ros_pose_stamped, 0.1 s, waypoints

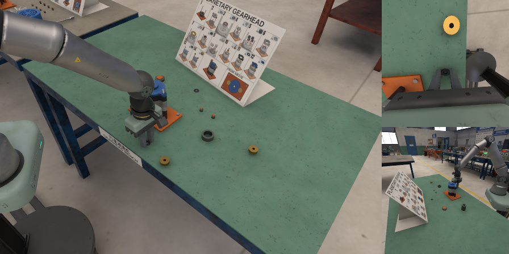R 499 -4 832, 0 0 -100, -81 -59 0, 21. Base. Camera 477 -624 1509, 18 68 -71, 97 -23 3
pose: {position: {x: 0.4987, y: -0.0037, z: 0.8320}, orientation: {x: 0.891, y: -0.454, z: 0.001, w: 0.000}}
gripper: {position: 0.0207}
base: {forward: 0.0000, left: 0.0000, turn_left: 0.000}

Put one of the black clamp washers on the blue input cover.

pose: {position: {x: 0.5030, y: 0.0018, z: 0.8568}, orientation: {x: 0.891, y: -0.454, z: 0.005, w: 0.002}}
gripper: {position: 0.0084}
base: {forward: 0.0003, left: -0.0002, turn_left: 0.000}
